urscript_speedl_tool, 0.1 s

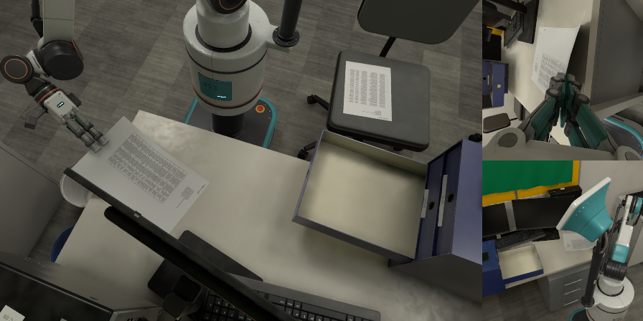R -378 791 402, 63 57 -52, -48 82 32, 2. Camera 865, 3 91 41, 100 -3 0

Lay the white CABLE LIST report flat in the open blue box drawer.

speedl(in_tool([-0.013, -0.187, -0.067, -0.06, -0.05, -0.01]), a=5)
rq_move(255)
